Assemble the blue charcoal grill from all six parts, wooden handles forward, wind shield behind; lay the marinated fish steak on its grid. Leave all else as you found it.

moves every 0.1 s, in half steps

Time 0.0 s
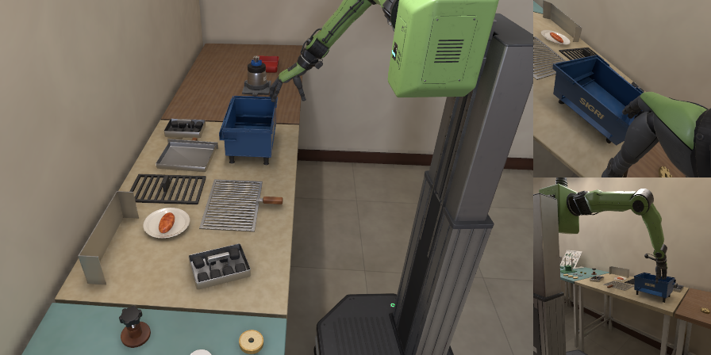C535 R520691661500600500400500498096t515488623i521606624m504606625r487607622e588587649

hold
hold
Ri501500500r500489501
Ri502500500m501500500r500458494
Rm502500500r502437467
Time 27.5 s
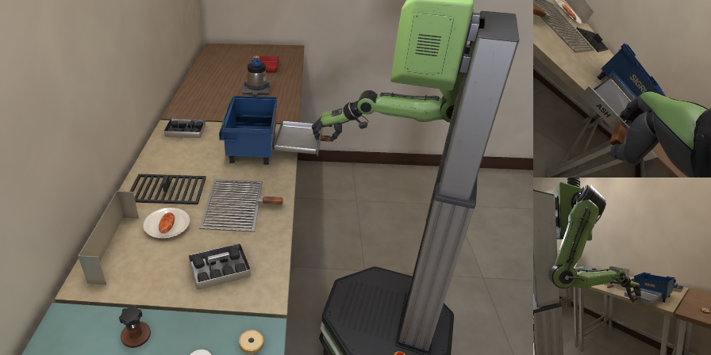C535 R555719634485595528403481512038t515522624i524575626m506575625r490543555e654669596

hold
hold
R499498498500500500500
hold
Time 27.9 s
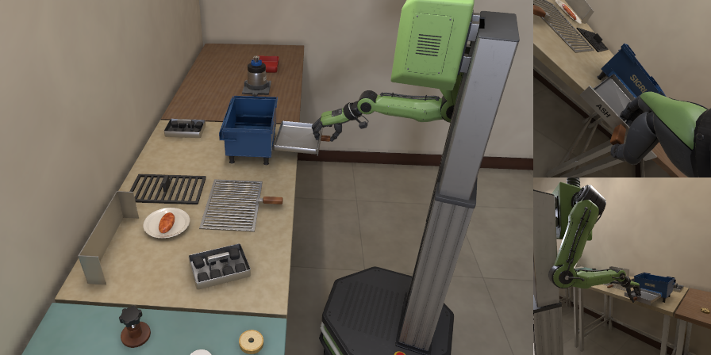C535 R555719634486595528402482512038t515522624i524575626m506575625r490543555e654669596

R499496494498500501500
R502494490
R500494491498500501500
Rt503541483
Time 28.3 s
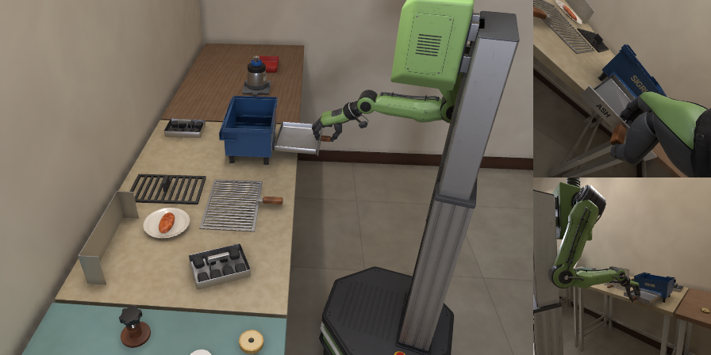C535 R555719633487596527402483513038t515522624i524575626m506575625r490543555e654669595

hold
hold
R501498497499500503500
R500498496498502505500
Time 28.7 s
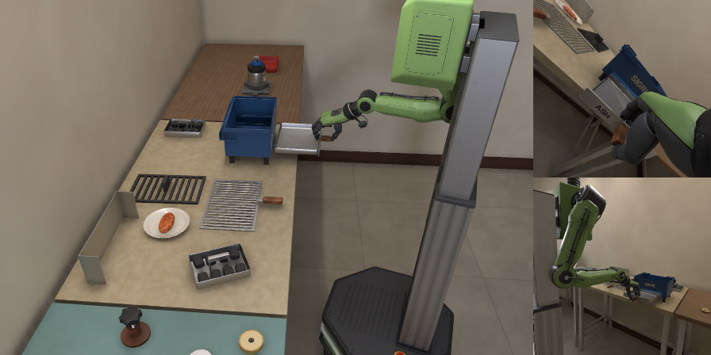C535 R555719633487596526402483513038t513522624i524575626m506575625r490543555e654669595

hold
R496498497
R495498498t506540484
R490496498
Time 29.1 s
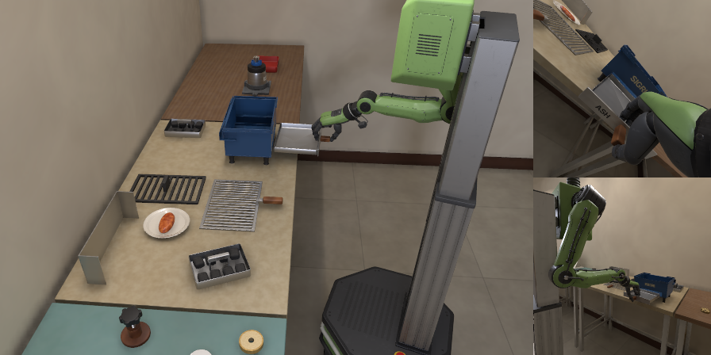C535 R554719632486596526403482514038t513522624i524575626m506575625r490543555e653669594

R488496499
R488496497
R488498497
R488498497t508541483
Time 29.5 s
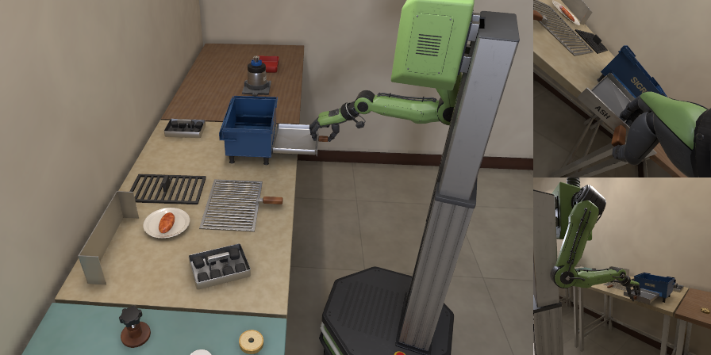C535 R552719632486596525403482514038t512522624i524574626m506575625r490543555e651670594

R486496498
R486496498501500502500
R485496501
R502496499t511543483i498483495
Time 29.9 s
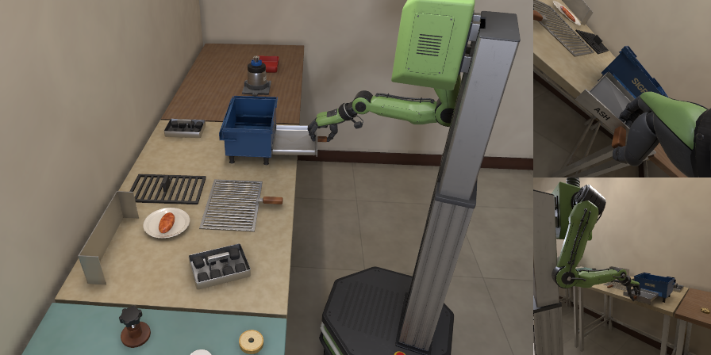C535 R550719632486596525402482513038t510519624i524571625m506573624r490543555e649670593

hold
Rt512545482m499480491
hold
hold
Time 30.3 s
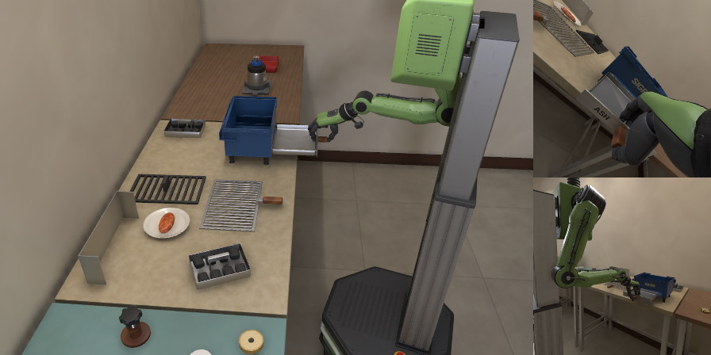C535 R551719632486596525402482513038t512519624i523572625m506573624r490543555e650670593

hold
R507498501
R517498499499502503500
R521498499
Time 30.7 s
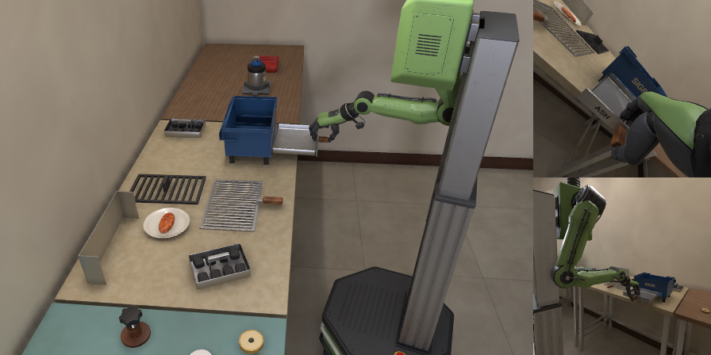C535 R552719631486596525403482513038t514520624i523573625m505573624r490543555e651669593

R517498499499502503500
R511498499i498480494
hold
Rt504543482i498478494
